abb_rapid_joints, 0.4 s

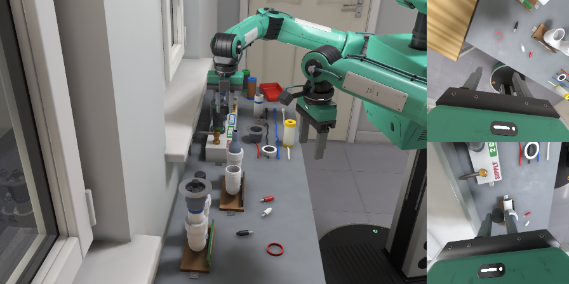R joints 105 19 -96 78 -76 92 -17, 658 -64 247, -1 -1 -100, -97 26 0, 28. L joints 123 59 -104 108 110 -98 54, 521 324 312, 0 0 -100, 11 -99 0, 70. Torso joints 542. Base. Camera 909 1187 828, -15 -86 -48, -99 17 1
T_ROB_R: MoveAbsJ [105.1,19.5,-96.2,77.7,-76.0,92.4,-17.3], vmax, fine, tool0;
T_ROB_R: g_MoveTo 28.1;
T_ROB_L: MoveAbsJ [123.1,59.0,-104.1,107.7,110.2,-98.4,54.2], vmax, fine, tool0;
T_ROB_L: g_MoveTo 70.4;
Set_torso [542.0];
Set_base [0.0,0.0,0.0];

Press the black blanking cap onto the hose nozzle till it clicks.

T_ROB_R: MoveAbsJ [105.4,11.2,-94.1,74.2,-75.3,93.6,-20.9], vmax, fine, tool0;
T_ROB_R: g_MoveTo 14.9;
T_ROB_L: MoveAbsJ [123.1,58.9,-104.0,107.7,110.3,-98.5,54.3], vmax, fine, tool0;
